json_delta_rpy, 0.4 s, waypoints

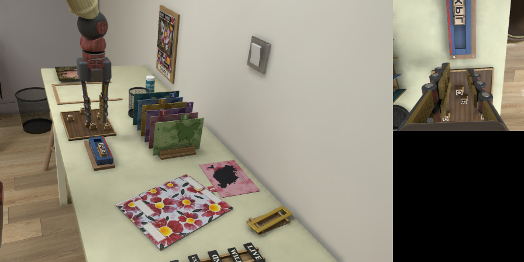R 466 233 93, 1 -1 -100, -100 -2 -1, 28. Camera 297 -795 596, 41 79 -46, 91 -40 11

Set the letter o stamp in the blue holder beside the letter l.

{"arm": {"position": {"x": -0.5, "y": 66.1, "z": -21.8}, "rotation": {"roll": 0.3, "pitch": 0.3, "yaw": 0.0}}}
